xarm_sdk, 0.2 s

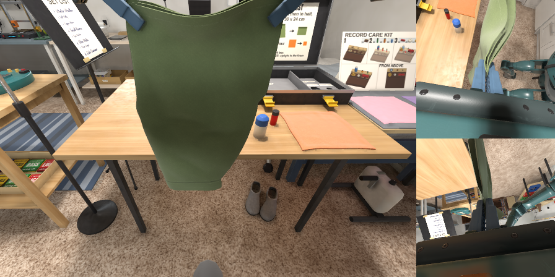R 485 -115 1162, -1 71 -70, -100 -1 1, 4. L 486 121 1157, -1 -71 -71, -100 0 1, 4. Base. Head 0 38. Camera 115 -1 1188, 79 0 -61, 0 -100 0
right.set_servo_cartesian([484.6, -115.2, 1162.3, 179.2, 45.2, -90.2])
right.set_gripper_position(30)
left.set_servo_cartesian([486.0, 121.2, 1156.7, 179.4, -45.0, -89.8])
left.set_gripper_position(30)
base.move(0.0, 0.0, 0.0)
head.move(0.0, 38.0)

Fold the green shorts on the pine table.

right.set_servo_cartesian([485.3, -114.4, 1162.2, 178.9, 45.2, -90.3])
right.set_gripper_position(0)
left.set_servo_cartesian([486.6, 122.3, 1156.6, 179.1, -45.1, -89.6])
left.set_gripper_position(0)
base.move(13.5, 11.6, 0.0)
head.move(0.1, 37.9)
